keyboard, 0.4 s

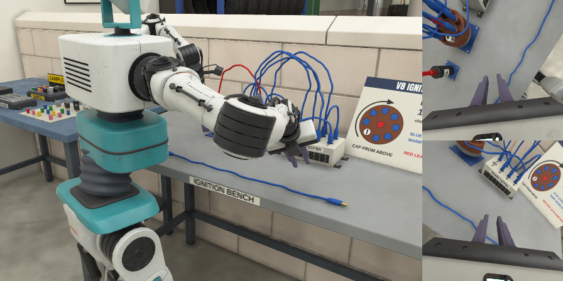R 256 428 991, 38 72 59, 92 -34 -18, 24. L -20 396 1229, 20 96 22, 0 22 -98, 25. Base. Camera 521, 0 34 94, 100 1 0

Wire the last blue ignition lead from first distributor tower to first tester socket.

R> d10 f13 s41 k22 q11 l10 L> a39 f15 s5 i1 e11 j18
